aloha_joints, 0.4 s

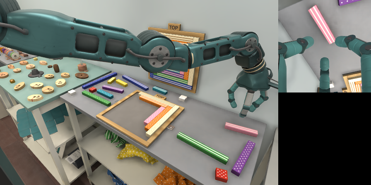R joints 7 66 30 -10 -57 -164, 730 -99 97, -1 0 -100, -94 35 1, 44, tips 0 -31 152, 26 15 153, -26 15 152. Torso joints 609. Base. Camera 216 -421 472, 31 80 -52, 93 -38 -3
[0.125, 1.149, 0.525, -0.180, -1.003, -2.863, 0.30, 0.000, -0.031, 0.152, 0.026, 0.015, 0.153, -0.026, 0.015, 0.152, 0.609, 0.000, 0.000, 0.000]

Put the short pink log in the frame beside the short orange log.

[0.124, 1.146, 0.533, -0.180, -1.006, -2.864, 0.30, 0.000, -0.031, 0.152, 0.026, 0.016, 0.153, -0.027, 0.015, 0.152, 0.603, 0.000, 0.000, 0.000]
